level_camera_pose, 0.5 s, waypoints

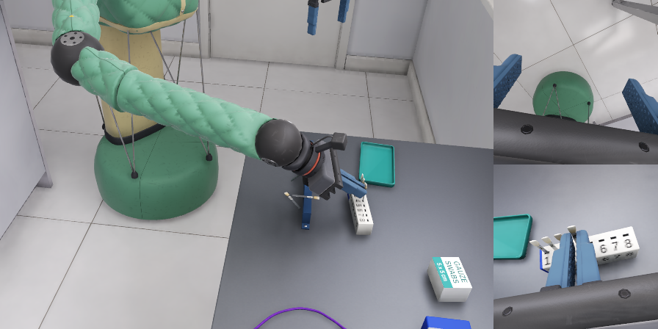R 248 690 789, 82 57 4, 0 7 -100, 5. L 223 543 1268, 0 100 0, -73 0 -68, 110. Camera 755, 2 62 78, 100 -3 0
R562672447582557504500507400005 L556636567500600500427500432110

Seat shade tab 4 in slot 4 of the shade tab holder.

R562675448582557501499503400007
